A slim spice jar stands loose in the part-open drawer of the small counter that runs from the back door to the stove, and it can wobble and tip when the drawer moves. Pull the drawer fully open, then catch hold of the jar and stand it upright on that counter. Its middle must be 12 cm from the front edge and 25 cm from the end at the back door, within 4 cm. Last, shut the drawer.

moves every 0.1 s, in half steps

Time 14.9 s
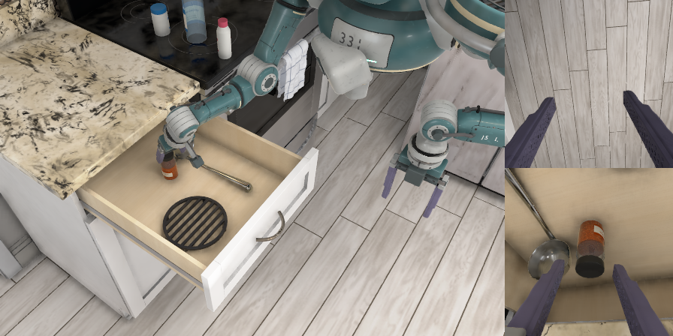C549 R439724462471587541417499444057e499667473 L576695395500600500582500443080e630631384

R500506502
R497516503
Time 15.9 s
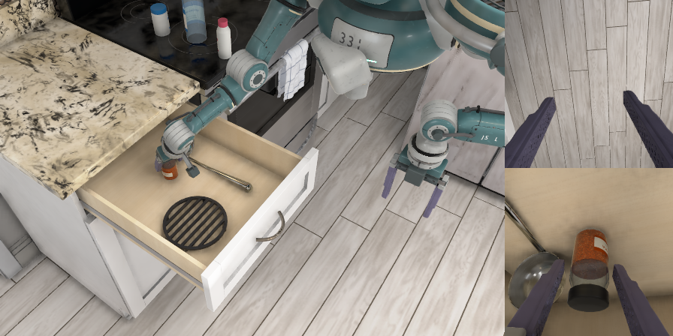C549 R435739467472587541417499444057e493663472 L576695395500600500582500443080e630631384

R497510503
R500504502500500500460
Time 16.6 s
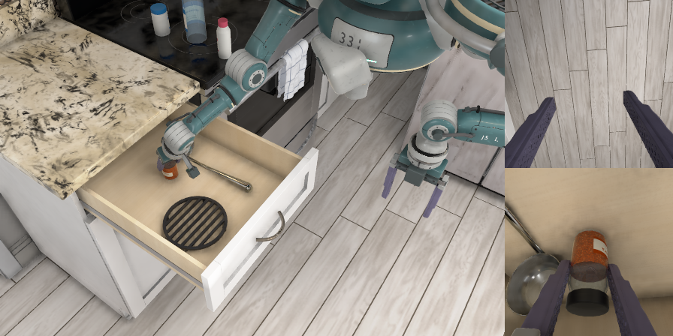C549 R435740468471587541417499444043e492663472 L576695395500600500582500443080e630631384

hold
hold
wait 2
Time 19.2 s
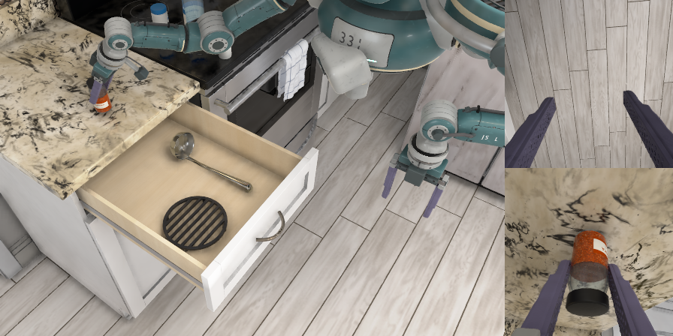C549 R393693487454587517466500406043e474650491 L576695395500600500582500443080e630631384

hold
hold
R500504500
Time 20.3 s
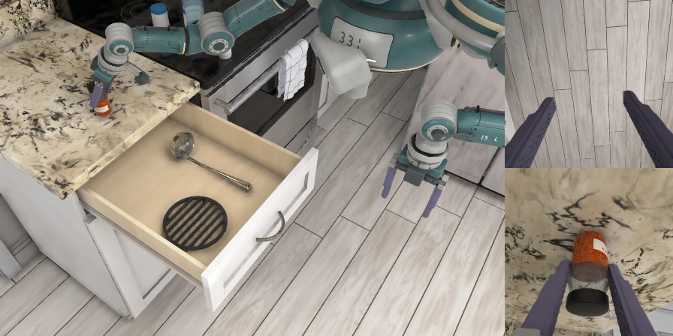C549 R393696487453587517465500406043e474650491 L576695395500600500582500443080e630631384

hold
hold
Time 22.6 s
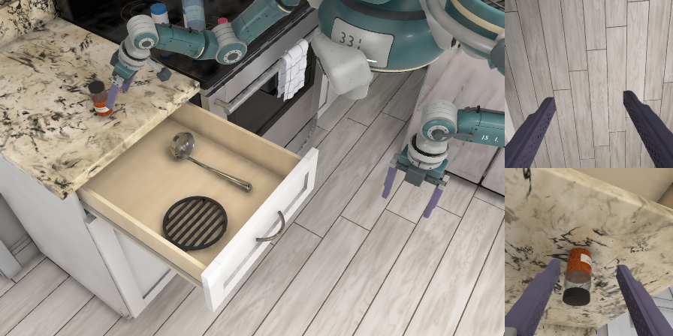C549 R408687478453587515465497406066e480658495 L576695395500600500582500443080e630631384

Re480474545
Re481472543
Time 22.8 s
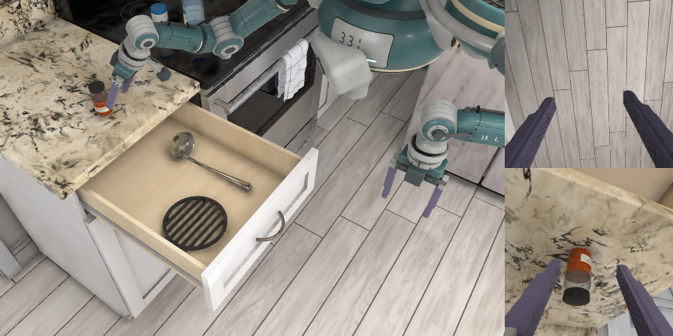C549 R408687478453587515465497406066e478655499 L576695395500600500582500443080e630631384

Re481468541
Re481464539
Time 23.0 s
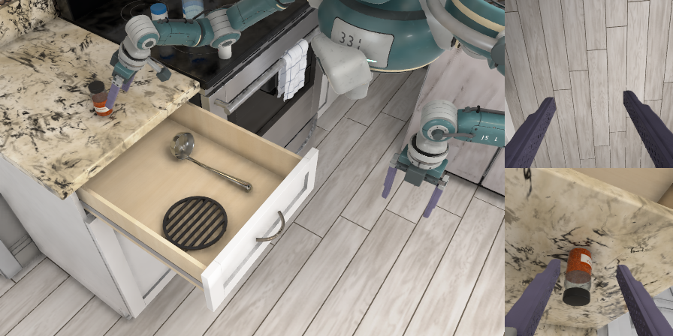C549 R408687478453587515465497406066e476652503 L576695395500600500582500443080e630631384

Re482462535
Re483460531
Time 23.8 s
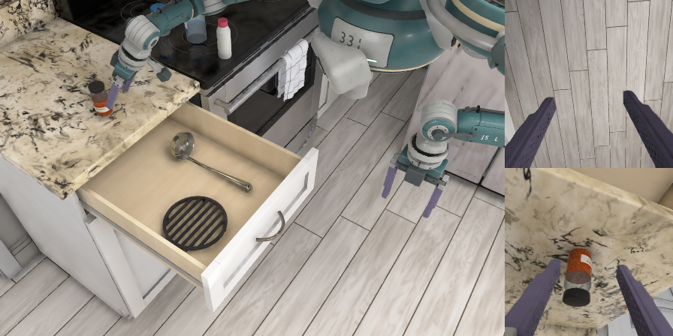C549 R409687478453587515465497407066e470636513 L576695395500600500582500443080e630631384

Re491464506
Re493468505
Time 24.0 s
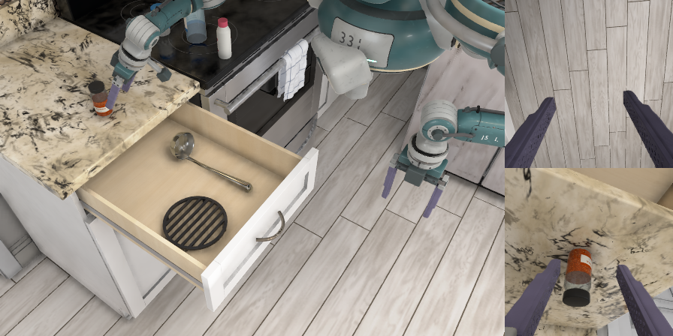C549 R408687478453587515465497407066e469632513 L576695395500600500582500443080e630631384

R517504489498500500460
R553512464494500499460e499492504
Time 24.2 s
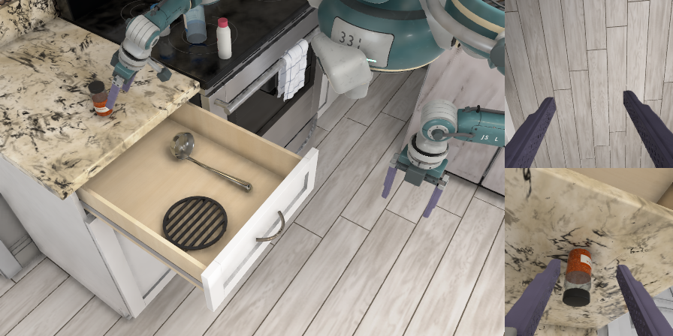C549 R409687477453587515465497407066e469630514 L576695395500600500582500443080e630631384

R584520442492502498460
R594522434492502498500
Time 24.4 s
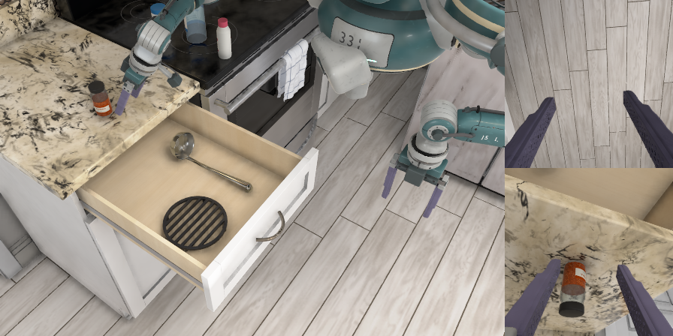C549 R417689472453587513464494407066e469630514 L576695395500600500582500443080e630631384

R595524430492502498500
R595524430490502500500
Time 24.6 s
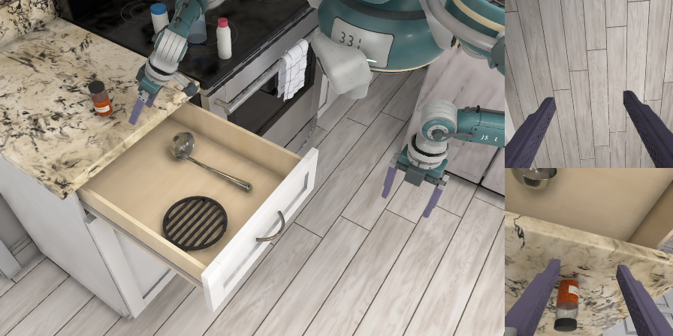C549 R427691465454588511464492407066e469634512 L576695395500600500582500443080e630631384

R594524432490502500500
R597524431490502498460
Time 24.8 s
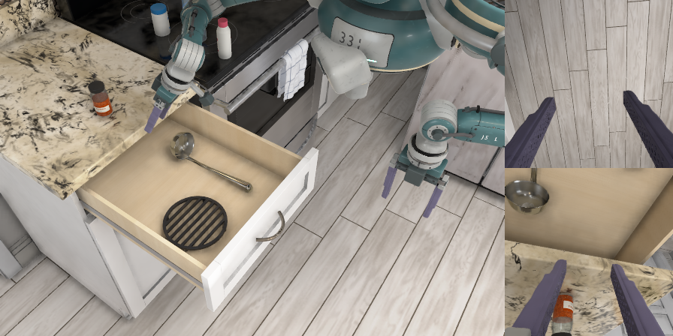C549 R436694458453588508463489408048e470638508 L576695395500600500582500443080e630631384

R595524430492502498460
R595522430492504498461
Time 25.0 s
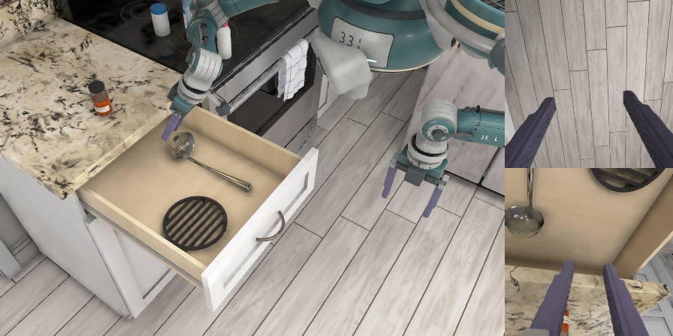C549 R446696451454589506462486409030e471644503 L576695395500600500582500443080e630631384

R594520432492504498500e521546433
R594518432490502500500
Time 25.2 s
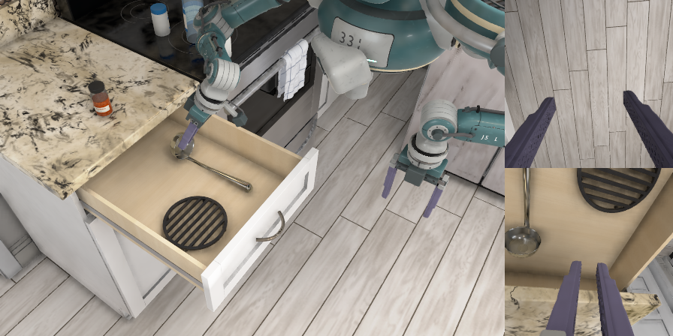C549 R456698444454589504461484410013e473649496 L576695395500600500582500443080e630631384

R595518430490502500500
R597518431490502498500
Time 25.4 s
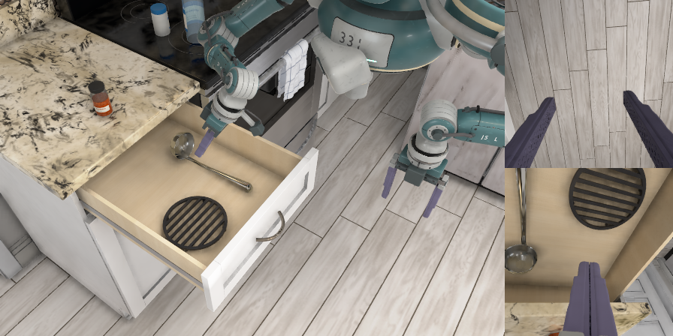C549 R465700437454589501460481410000e477653489 L576695395500600500582500443080e630631384

R597518431492502498500
R597518431492502498500e549526425
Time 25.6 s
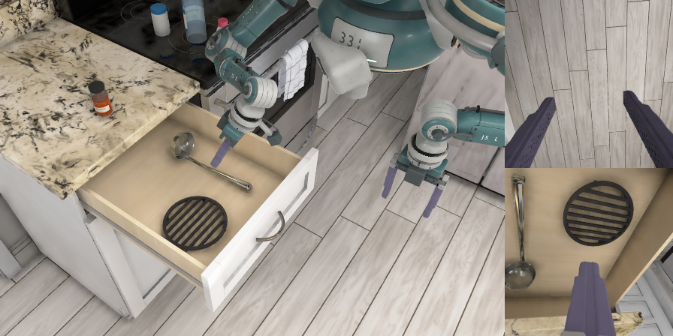C549 R475702430454589499459478411000e482657481 L576695395500600500582500443080e630631384

R597518431491502496500e550516427
R594518432491504496500e555514432
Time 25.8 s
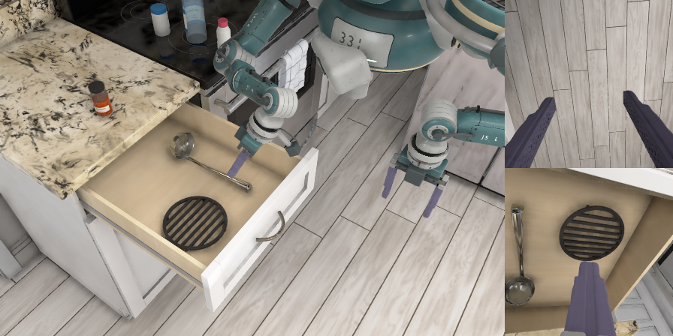C549 R484703423455589497458476412000e487659474 L576695395500600500582500443080e630631384

R594524434491504496500e565514436
R594532432491502496500e573516444
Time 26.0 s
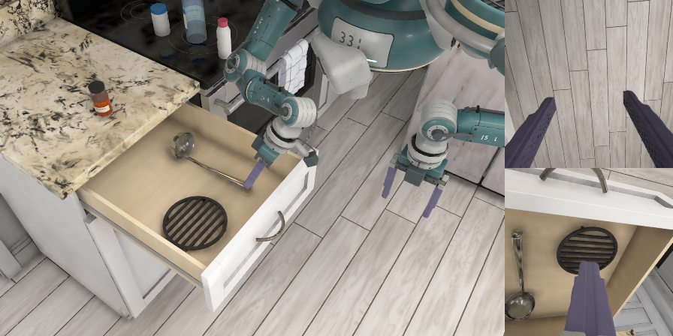C549 R494706416456590495456474414000e493661467 L576695395500600500582500443080e630631384

R589544437491502496500
R582562444491502496500
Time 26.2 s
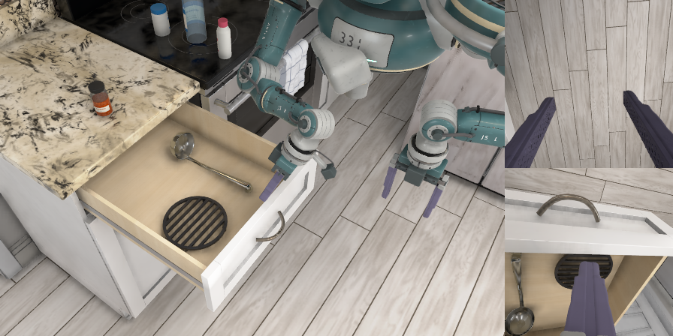C549 R503710410457590493455472415000e501662462 L576695395500600500582500443080e630631384

R569578453491502496500
R555594463491502496500
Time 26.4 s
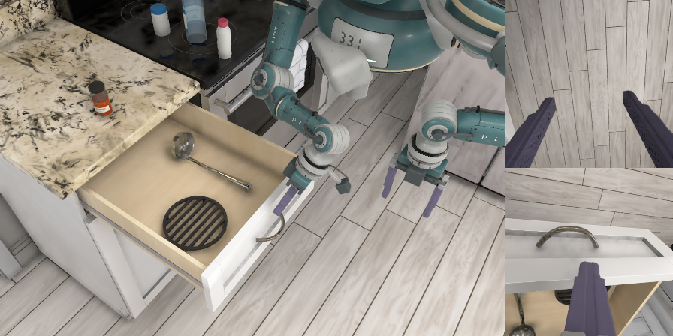C549 R510717405457590491454470416000e509663459 L576695395500600500582500443080e630631384

R540602474491502496500
R526600485493502494500
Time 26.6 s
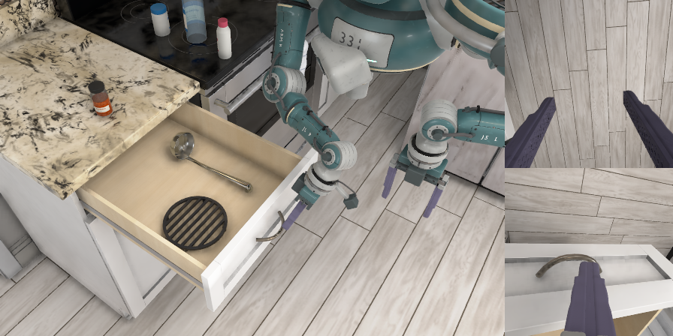C549 R515727402458590489453468418000e515663457 L576695395500600500582500443080e630631384

R509582498
R490558508497500497500
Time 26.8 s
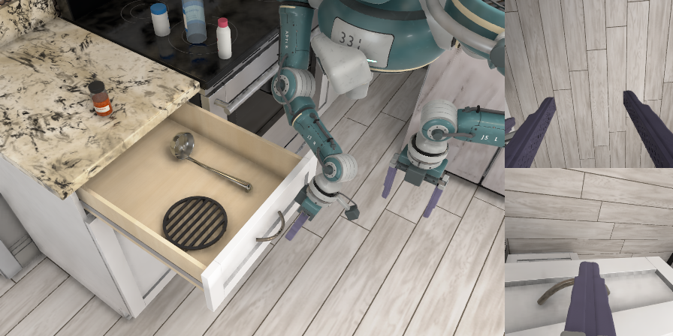C549 R516736401459590488452468418000e520663456 L576695395500600500582500443080e630631384

R478534516
R471516520
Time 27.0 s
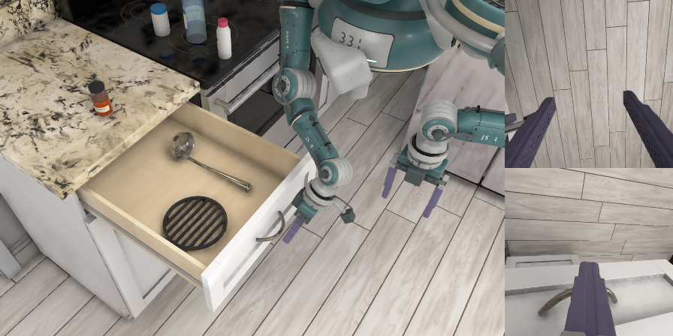C549 R514740403459590487452467419000e519665458 L576695395500600500582500443080e630631384

R472504518e465510521
R469500522e460508522
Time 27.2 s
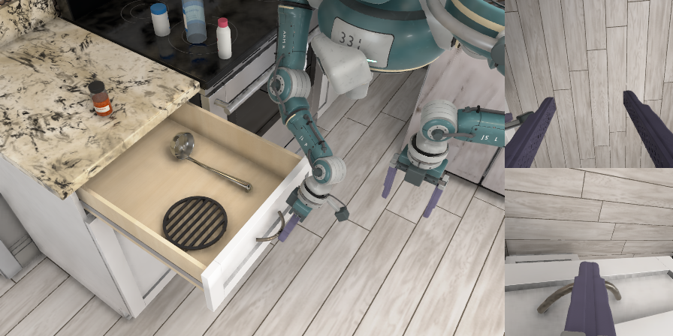C549 R511740404460591487452467419000e516666460 L576695395500600500582500443080e630631384

R461500529
R442500543
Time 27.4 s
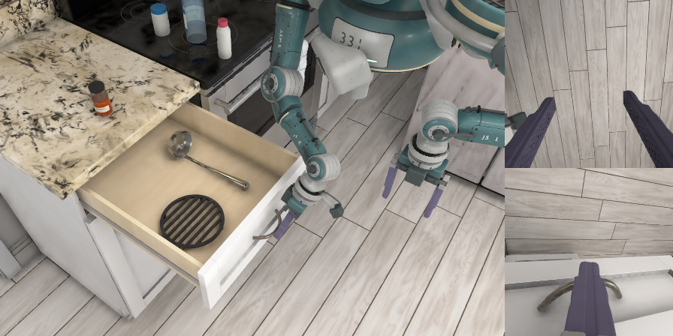C549 R508740407460591486452467419000e512667463 L576695394500600500582500443080e630631384

R427500554505502503500
R415502562509502506500
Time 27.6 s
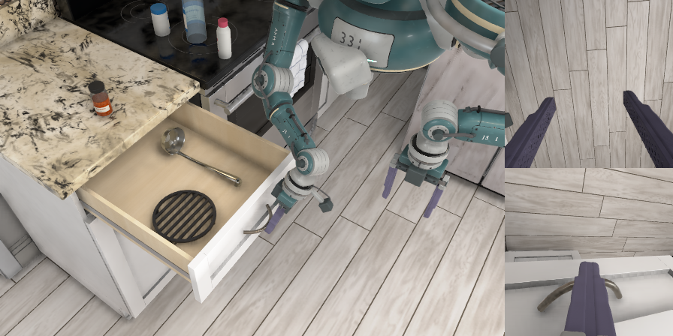C549 R502740411460591487452467419000e506668468 L576695394500600500582500443080e631631384

R410502565511504506500
R410502567513504507500e448492540
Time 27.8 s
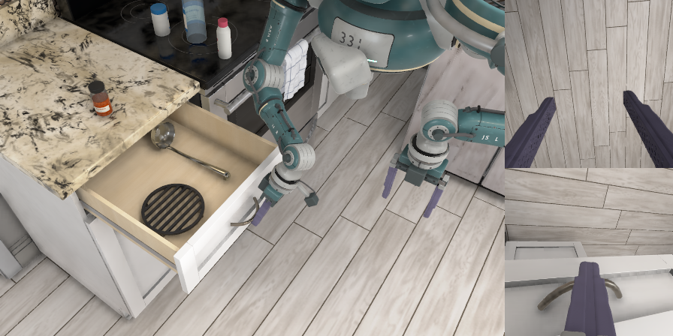C549 R494740418458590491452469418000e501668473 L576695395500600500582500443080e631631384

R410502567514504509500e452488535
R410502567516504510500
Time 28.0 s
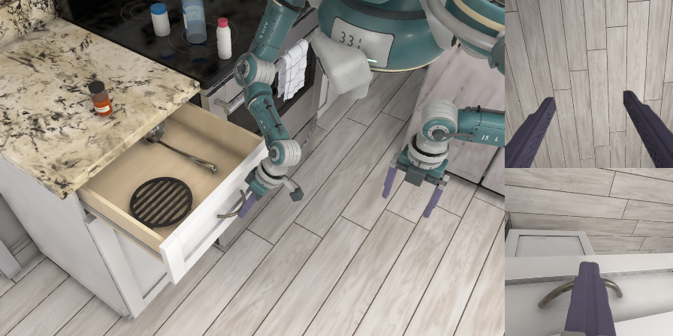C549 R485740424455589496452472417000e496667476 L576695395500600500582500443080e631631384

R410502567518504510500
R410502567518504510500
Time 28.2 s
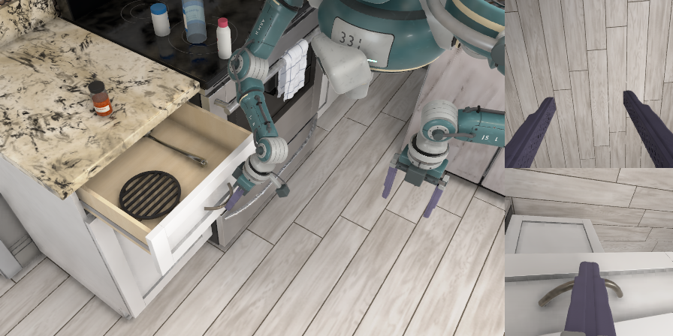C549 R476740431453588502451475416000e492666479 L576695395500600500582500443080e630631384

R412502565518504510500
R413502563516504510500
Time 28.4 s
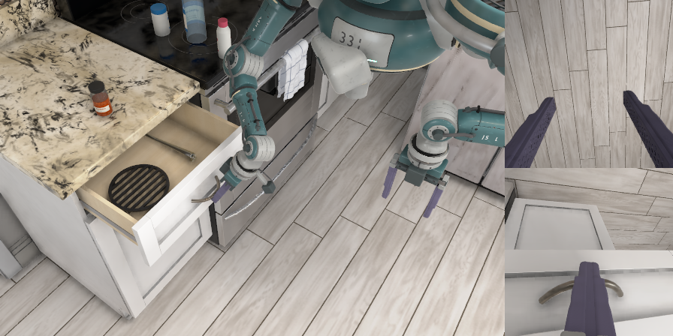C549 R467741437450586508451479415000e490665482 L576695395500600500582500443080e630631384

R413502563516504510500e472482518
R410500565514502509500
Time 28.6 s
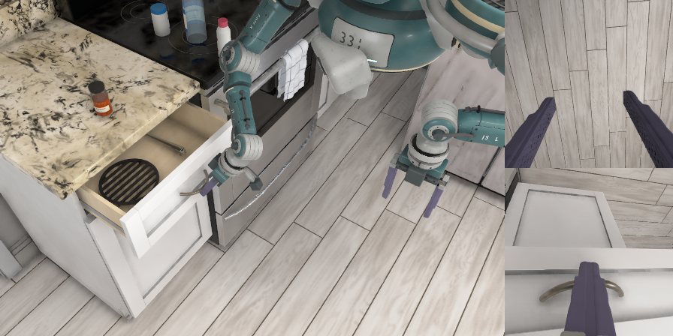C549 R459741443447584513451482415000e487663484 L576695395500600500582500443080e630631384

R410500565513502507500
R413498563509502506500
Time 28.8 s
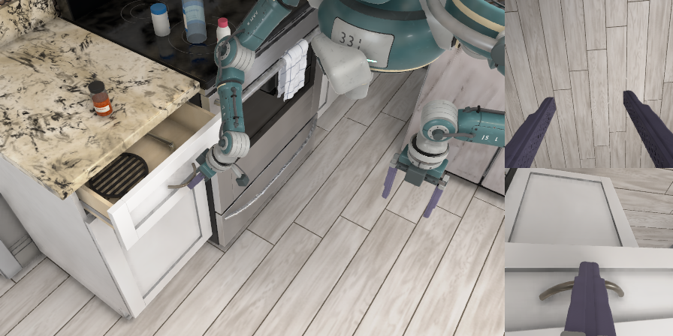C549 R450741450445582517450485415000e485661486 L576695395500600500582500443080e630631384

R417498562
R420498559
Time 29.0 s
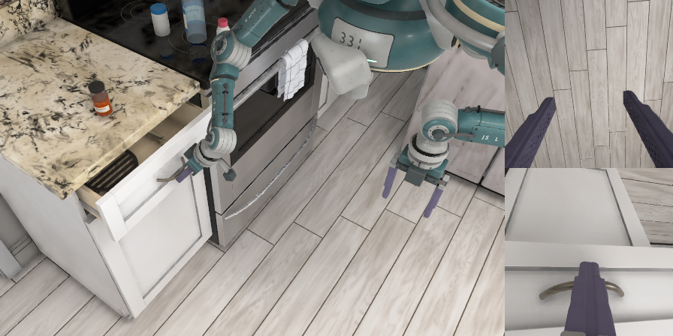C549 R441741456444581519450485415000e482660489 L576695394500600500582500443080e630631384

R427496554502500502500
R437496548
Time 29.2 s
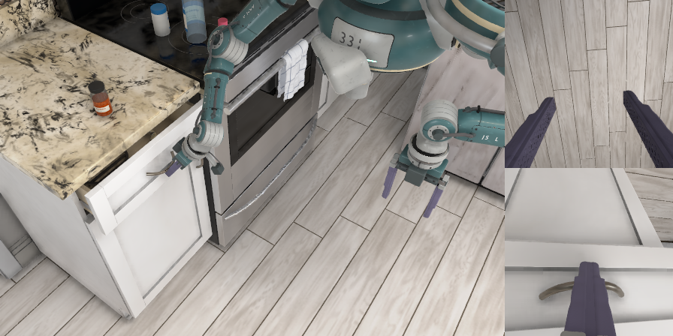C549 R434741462444581519450486414000e481658492 L576695395500600500582500443080e631631384

R449496538
R461496530
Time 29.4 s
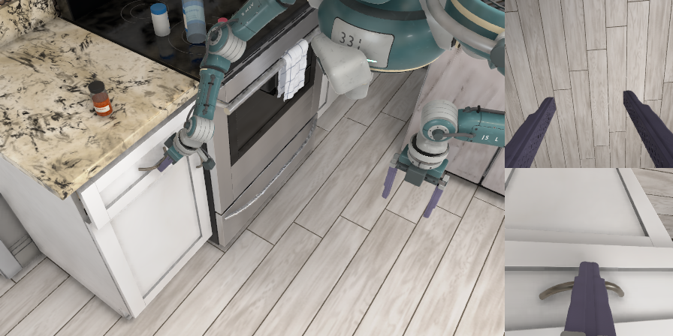C549 R428741466444581519450486414000e480657493 L576695395500600500582500443080e631631384

R471496522
R478498516
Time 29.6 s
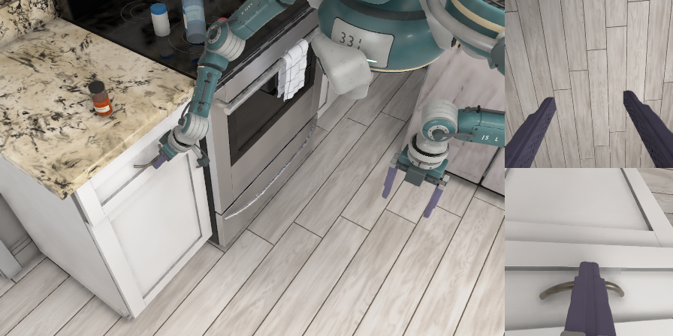C549 R425741468444581519450486414000e479657494 L576695394500600500582500443080e630631384

R481498512
R486498509
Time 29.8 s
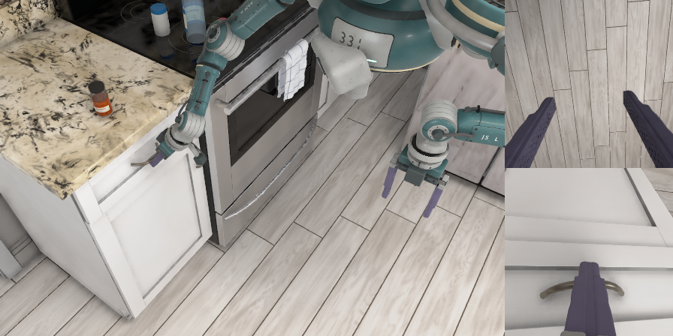C549 R423741470444580519450486414000e479656494 L576695395500600500582500443080e630631384

R491500506
hold
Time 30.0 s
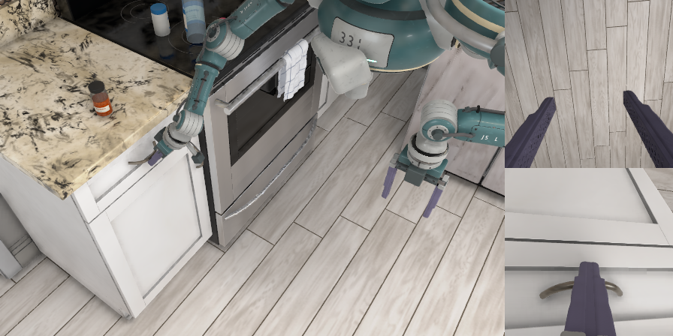C549 R422741471444580519450486414000e479656494 L576695395500600500582500443080e630631384

R500500502
hold
hold
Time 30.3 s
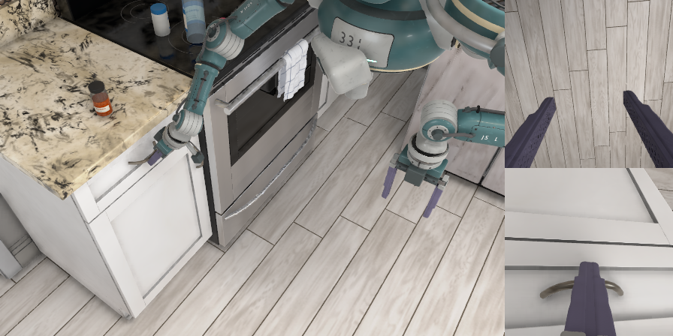C549 R422741471444580519450485414000e479656494 L576695395500600500582500443080e630631384

R505498495500500500540e495494495
R512496490500500500540
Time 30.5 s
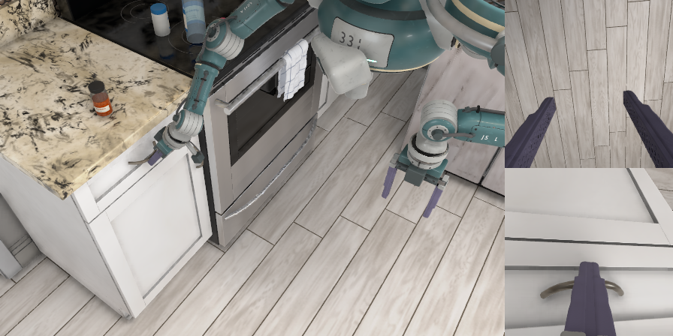C549 R422741471444580519450486414000e478656494 L576695395500600500582500443080e630631384

R524490483500500500540
R536488475500500500540
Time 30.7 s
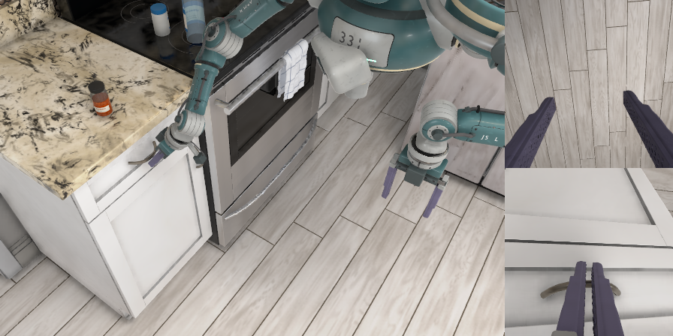C549 R424740469443580519450485414011e478655494 L576695395500600500582500443080e630631384

R548484465500500500540
R554482458500500500540
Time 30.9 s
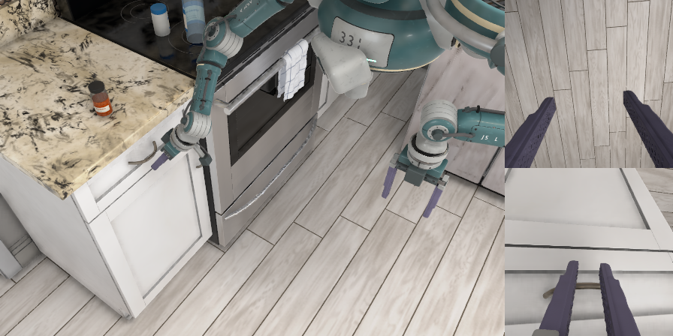C549 R429738466443580519450485414029e478655495 L576695395500600500582500443080e630631384

R551482462500500500540
R544484466500500498540
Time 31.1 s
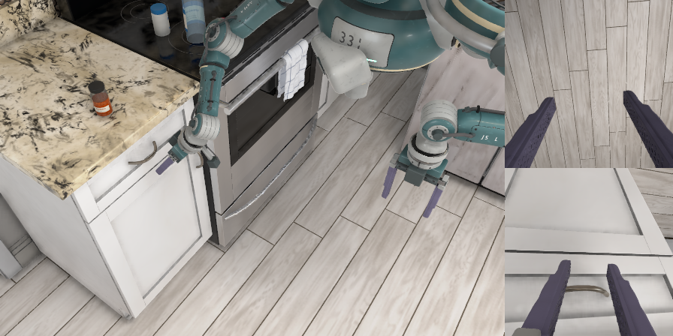C549 R434736462443580519451485414047e479656494 L576695395500600500582500443080e630631384

R531488478500502498533
R519492486
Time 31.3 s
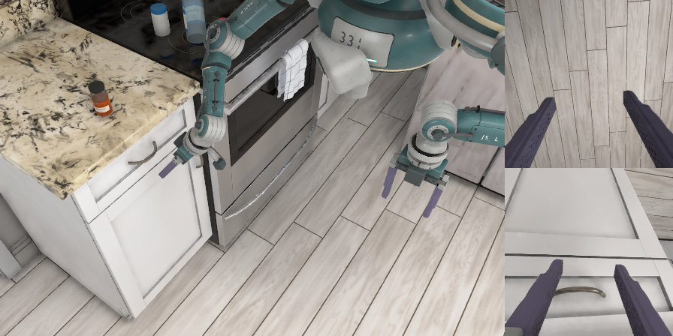C549 R438735459444581519450486414065e479656493 L576695395500600500582500443080e630631384

R509496494500500500500
hold
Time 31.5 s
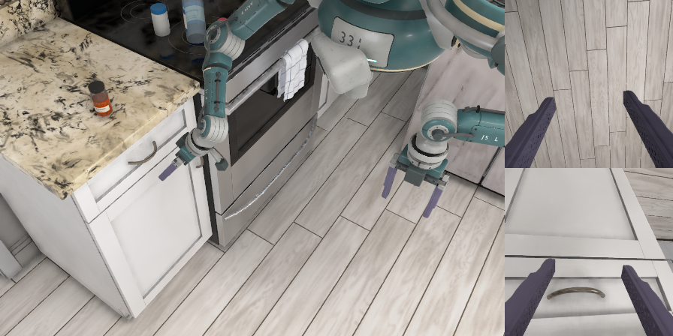C549 R439734458444581519450486415080e479656493 L576695395500600500582500443080e630631384

R500500500
hold
